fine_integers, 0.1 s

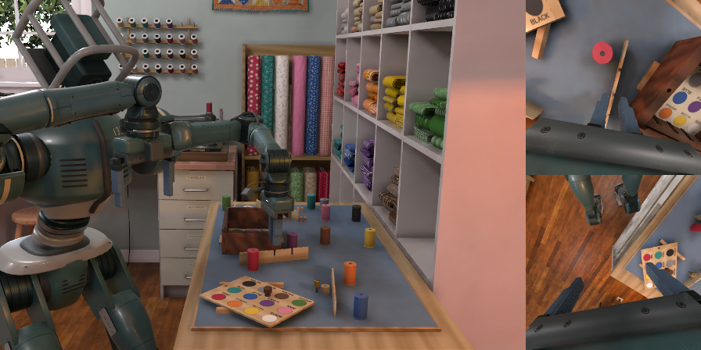R 351 -39 267, 0 0 -100, 0 100 0, 110. L 357 369 72, 0 0 -100, -85 52 0, 20. Base. Camera 1251 -718 560, -64 74 -22, 75 66 1
35060,-3892,26708,11,31409,18,11000,35659,36927,7204,15351,-27402,-12,1978,0,0,0

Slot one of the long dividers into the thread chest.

35058,-3889,26707,10,31410,18,11000,35689,36905,5215,15355,-27403,-4,1978,-3,-26,3
